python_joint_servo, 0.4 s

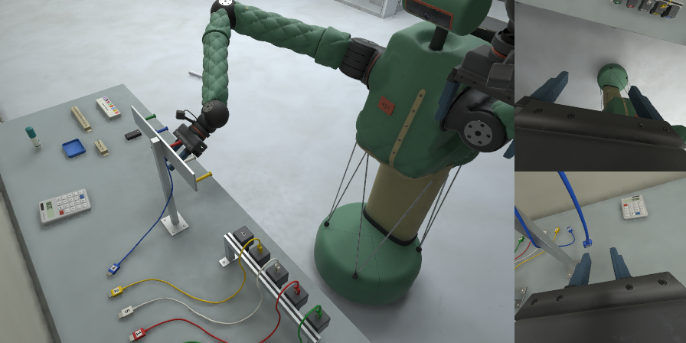R joints 110 60 -119 120 -151 53 -93, 836 -309 151, 86 1 -50, 2 -100 0, 36. L joints -2 135 31 110 141 -95 35, 540 345 550, 0 0 -100, 0 -100 0, 110. Torso joints 549. Base. Camera 1101 505 901, -43 -57 -70, -80 59 1
right.servo_j([1.927, 1.053, -2.080, 2.097, -2.627, 0.932, -1.631])
right.gripper.move(0.036)
left.servo_j([-0.028, 2.352, 0.536, 1.913, 2.462, -1.650, 0.617])
left.gripper.move(0.110)
torso.move(0.549)
base.move(0.000, 0.000, 0.000)

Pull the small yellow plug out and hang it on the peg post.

right.servo_j([1.947, 1.097, -2.082, 2.182, -2.633, 0.979, -1.627])
left.servo_j([-0.026, 2.351, 0.536, 1.913, 2.462, -1.651, 0.617])
